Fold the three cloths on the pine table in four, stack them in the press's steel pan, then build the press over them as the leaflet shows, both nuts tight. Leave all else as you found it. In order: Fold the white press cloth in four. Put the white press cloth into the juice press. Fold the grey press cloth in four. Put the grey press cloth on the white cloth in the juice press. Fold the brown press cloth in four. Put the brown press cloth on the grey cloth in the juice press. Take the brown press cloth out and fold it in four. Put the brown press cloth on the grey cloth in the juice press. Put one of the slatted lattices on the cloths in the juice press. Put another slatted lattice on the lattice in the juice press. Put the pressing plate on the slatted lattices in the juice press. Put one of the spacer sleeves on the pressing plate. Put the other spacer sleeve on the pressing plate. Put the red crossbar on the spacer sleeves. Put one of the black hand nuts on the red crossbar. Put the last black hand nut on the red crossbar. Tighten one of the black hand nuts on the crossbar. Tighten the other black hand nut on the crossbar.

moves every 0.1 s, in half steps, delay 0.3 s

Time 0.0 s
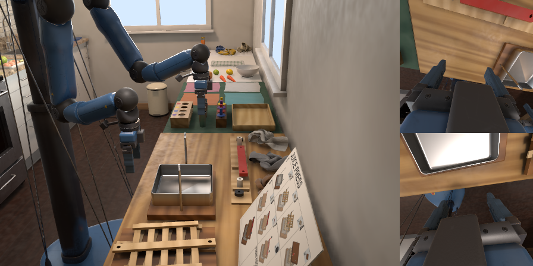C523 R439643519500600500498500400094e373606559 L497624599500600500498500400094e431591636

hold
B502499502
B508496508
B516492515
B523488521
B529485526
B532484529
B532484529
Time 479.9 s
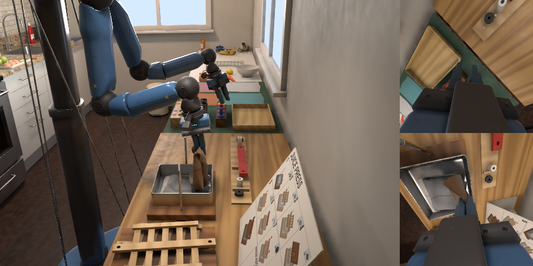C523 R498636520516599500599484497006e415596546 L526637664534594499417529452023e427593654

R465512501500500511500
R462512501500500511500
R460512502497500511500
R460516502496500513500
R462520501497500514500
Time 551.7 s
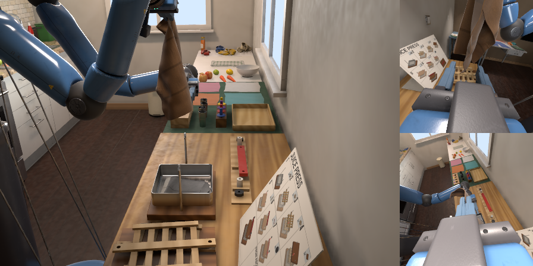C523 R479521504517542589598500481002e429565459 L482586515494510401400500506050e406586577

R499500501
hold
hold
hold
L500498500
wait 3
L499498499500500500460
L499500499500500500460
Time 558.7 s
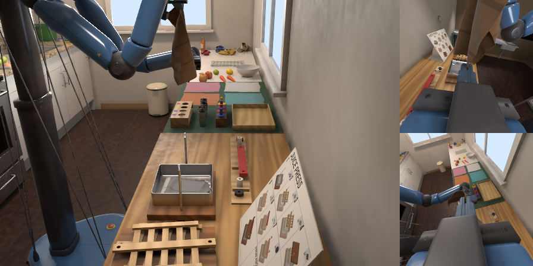C523 R480522600517542589598500481002e431566554 L484586611494510401400500506002e407586672

hold
hold
hold
hold
R500512497 L500496506506498497500
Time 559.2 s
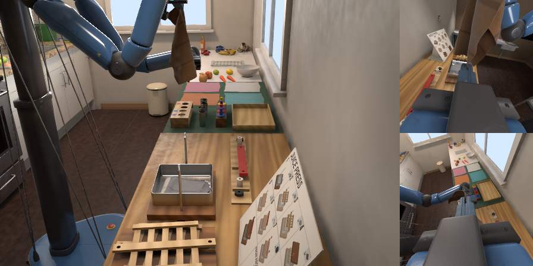C523 R480522600517542589598500481002e431566554 L484586611494510401400500506002e407586672

R499526493 L500492514513494493500
R497536491503500500500 L500488520520492492500
R497544489 L500486523524490491500
R497552489501500499500 L500484525526490489500
R497556489501500499500 L501484527527490488500
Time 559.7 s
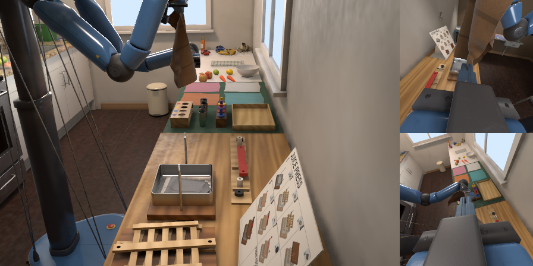C523 R480527599517542589598500481002e427569554 L484584613499519402400503502002e406587673

R497556489503500500500 L501484527529488486500
R499556490 L501484527529488486500
R500556492503500500500 L501484527527488488500
R499556493 L501484524528488489500
R499556493 L501484524530488488500
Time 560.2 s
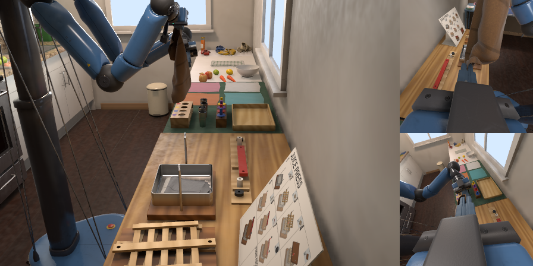C523 R480540596517540590598500481002e419576554 L484580620511542410401514494002e404587673

R499554496501502499500 L501482524529490486500
R499554499503502500500 L501484521529490486500
R499556499503500500500 L500484520529488486500
R500554500 L500484520529488486500
R500554500503500500500 L501484521529490486500
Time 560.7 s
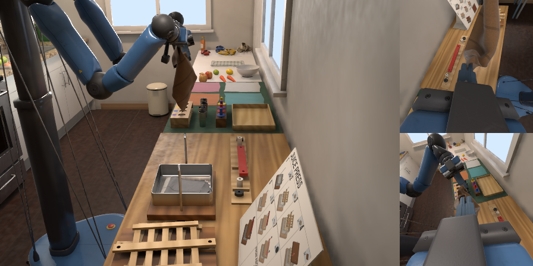C523 R480556594518538591598500481002e409583555 L484576627527562426405528489002e405587672

R499554501 L501486521529490486500
R500554503503500500500 L501486521529488486500
R499554504 L501484518530488485500
R499554504501500499500 L501482518530490485500
R499554504503500500500 L501482518529490486500
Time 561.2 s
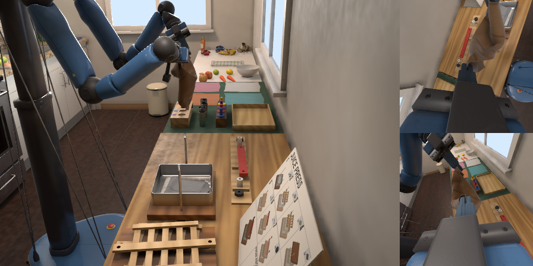C523 R480572594518535592598500481002e401587557 L485572633542575449411543489002e406587669

R500552506503502500500 L500484517527488485500
R501554507501502499500 L500484517527488485500
R500552506501500499500 L498484518529490486500
R498546507503500500500 L498484516527490488500
R500540508 L500486511523490489500
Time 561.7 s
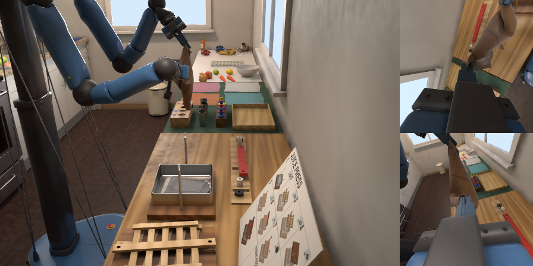C523 R480587596518533593598500481002e395590558 L485567638557578476419558494002e406586664

R500532506 L500490508516494490500
R500522503500500500500 L500492506513496493500
R500512503 L499496504
hold
hold
